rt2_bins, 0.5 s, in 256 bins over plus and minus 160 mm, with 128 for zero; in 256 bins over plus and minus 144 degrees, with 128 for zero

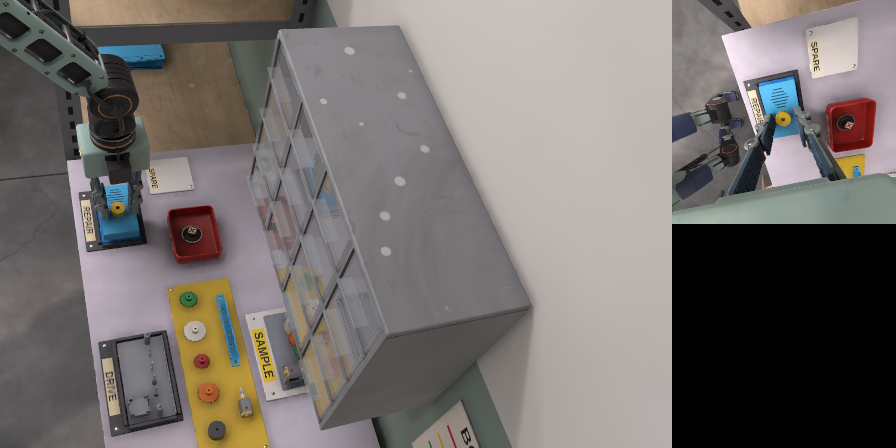R 467 238 55, 1 0 -100, 98 22 1, 34. Base. Camera 519 -436 1059, 26 52 -81, 97 -13 22

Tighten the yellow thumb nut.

0 128 128 128 127 128 185 193 128 128 128
